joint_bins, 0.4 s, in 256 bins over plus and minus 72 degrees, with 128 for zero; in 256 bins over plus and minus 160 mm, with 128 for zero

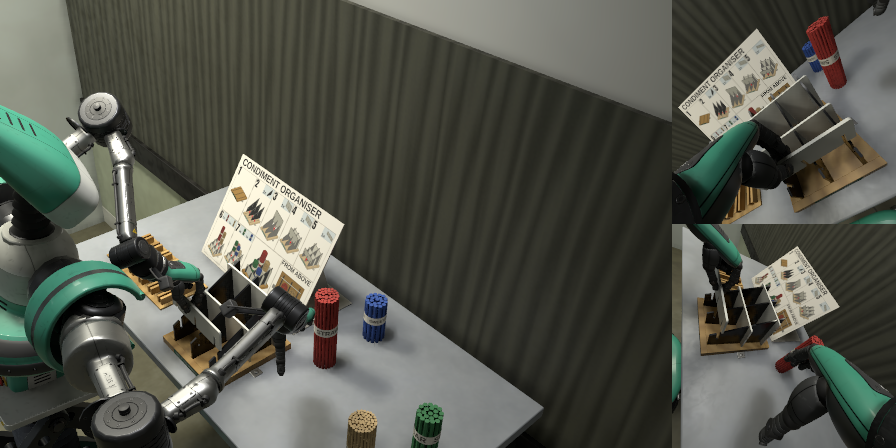R joints 79 111 -67 127 117 -57 -33, 363 -345 206, 1 0 -100, 71 71 1, 96, tips 15 -12 123, 21 106 124, 4 106 125, -13 107 122, -28 104 102. L joints 126 6 -109 131 68 -82 129, 316 -61 143, 4 0 -100, -100 -1 -4, 0, tips 15 -40 125, 23 -55 126, 6 -55 125, -9 -40 59, -20 -38 54. Torso joints 242. Base. Camera -255 -1146 1194, 56 61 -56, 75 -66 4

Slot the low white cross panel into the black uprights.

128 128 128 128 128 128 128 255 128 128 128 128 128 128 128 128 128 128 128 128 128 128 128 124 128 124 130 119 131 134 1 128 128 128 128 128 128 128 128 128 128 128 128 128 128 128 128 128 128 128
